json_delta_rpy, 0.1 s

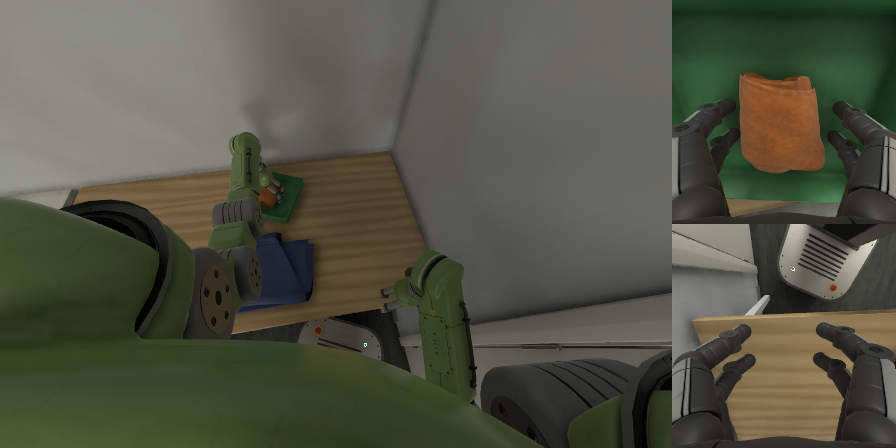R 259 -135 120, 0 0 -100, -39 92 0, 66, tips 19 -41 147, 18 41 147, -18 41 147, -18 -41 146. L 560 436 28, 0 -2 -100, 1 100 -2, 100, tips 18 58 147, 18 -58 147, -18 -58 147, -18 58 146. Base. Camera 95 18 787, 46 12 -88, 26 -97 0

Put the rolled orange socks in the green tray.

{"right": {"grip": 0.52}, "left": {"position": {"x": -0.2, "y": -1.9, "z": 6.1}, "rotation": {"roll": 0.4, "pitch": 0.2, "yaw": 0.0}, "grip": 0.80}}
